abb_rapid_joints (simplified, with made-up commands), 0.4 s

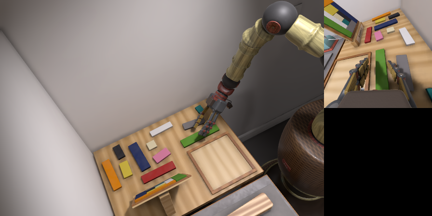R joints 53 26 33 105 -89 -48 43, 509 -292 65, 71 29 -64, 13 -95 -29, 60. Torso joints 179. Base. Camera 760 414 1239, -8 -61 -79, -94 31 -14
MoveAbsJ [53.1,25.5,32.7,105.5,-89.2,-48.2,43.1], v10, fine, tool0;
g_MoveTo 60.5;
Set_torso [178.6];
Set_base [0.0,0.0,0.0];

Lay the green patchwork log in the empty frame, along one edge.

MoveAbsJ [52.9,27.8,33.6,103.9,-87.8,-47.6,41.8], v60, fine, tool0;
Set_base [-0.1,0.0,0.0];
